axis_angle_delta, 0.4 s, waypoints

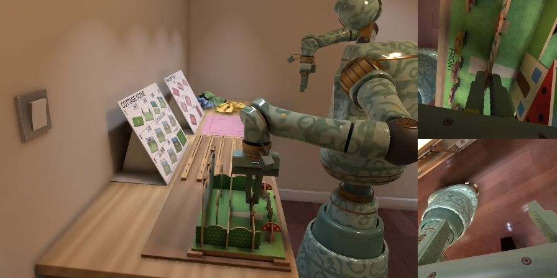R 283 -384 231, -1 0 -100, 0 -100 0, 110. L 290 539 77, -1 0 -100, 96 29 -1, 9. Base. Camera 143 1210 461, 35 -88 -32, -92 -39 3

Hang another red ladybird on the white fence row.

right position: 0.0 0.0 0.0
left position: 0.0 0.0 -0.1; rotation: -0.46 0.89 -0.08 0.5; gripper: 0.0
base: 0.0 0.0 0.0
